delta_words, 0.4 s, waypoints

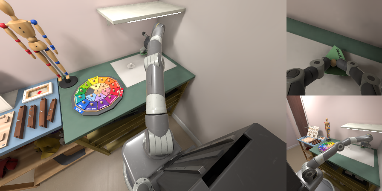R 5 500 968, -42 81 42, 67 -4 74, 11, tips 0 -20 176, 30 113 167, 0 14 178, -30 115 165. Base. Camera 555, 0 79 61, 100 0 0

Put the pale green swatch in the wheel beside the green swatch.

R left 17 up 22 near 64 ccw 9 close 11t500502499i500505496m500494498r500495504 B500500500
